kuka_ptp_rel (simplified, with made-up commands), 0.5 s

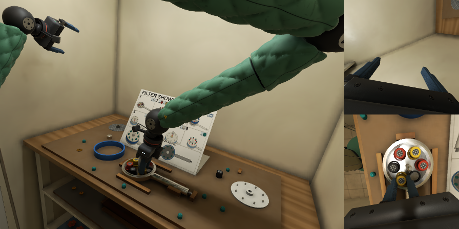R joints 68 87 -121 129 -130 42 -12, 370 -449 53, 9 17 -98, 92 -38 2, 25. L joints 13 -5 -29 136 -11 -73 65, 664 -44 474, 93 -31 -22, 0 58 -82, 110. Torso joints 924. Base. Camera -244 -488 486, 95 -6 -32, -2 -99 12

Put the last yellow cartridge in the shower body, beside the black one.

R: PTP_REL {A1 -0.19, A2 -0.17, A3 0.08, A4 -0.19, A5 0.51, A6 -0.03, A7 -0.36}
R: GRIP(20.7)
L: PTP_REL {A1 0.00, A2 -0.04, A3 -0.08, A4 0.04, A5 -0.09, A6 -0.05, A7 -0.01}
